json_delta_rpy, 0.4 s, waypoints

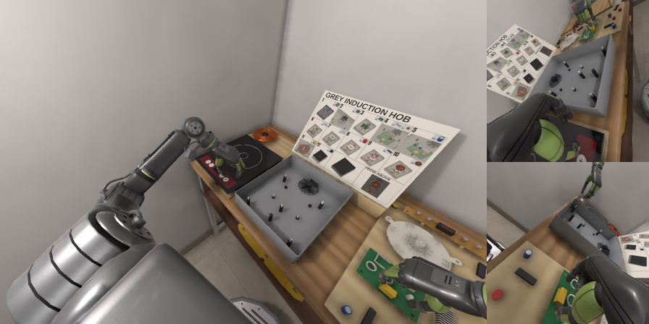R 366 -216 73, 0 0 -100, 27 96 0, 27, tips 15 17 124, 15 76 125, 6 43 74, -10 41 66, -21 39 59. L 418 337 110, 4 -2 -100, -48 88 -4, 37, tips 15 -21 124, 23 -73 125, 7 -72 125, -10 -40 66, -22 -39 60. Base. Head 35 43. Camera 90 48 572, 60 42 -68, 57 -82 0

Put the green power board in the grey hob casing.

{"right": {"position": {"x": -0.3, "y": 0.3, "z": -7.4}, "rotation": {"roll": 0.1, "pitch": -0.1, "yaw": 0.0}, "grip": 0.29, "thumb": {"thumb_x": -0.1, "thumb_y": -0.7, "thumb_z": 0.2}, "index": {"index_x": 0.3, "index_y": 0.0, "index_z": -0.1}, "middle": {"middle_x": 0.7, "middle_y": 0.1, "middle_z": -0.3}, "ring": {"ring_x": -0.1, "ring_y": 0.3, "ring_z": 0.1}, "little": {"little_x": -0.5, "little_y": -0.1, "little_z": -0.4}}, "left": {"position": {"x": -0.1, "y": 0.0, "z": 0.0}, "thumb": {"thumb_x": 0.0, "thumb_y": -0.2, "thumb_z": -0.2}, "index": {"index_x": 0.0, "index_y": -0.7, "index_z": -0.1}, "middle": {"middle_x": 0.0, "middle_y": -0.1, "middle_z": 0.0}, "ring": {"ring_x": -0.1, "ring_y": 0.0, "ring_z": -0.1}, "little": {"little_x": 0.3, "little_y": 0.1, "little_z": 0.1}}, "base": {"forward": 0.1, "left": 0.0, "turn_left": 0.0}}
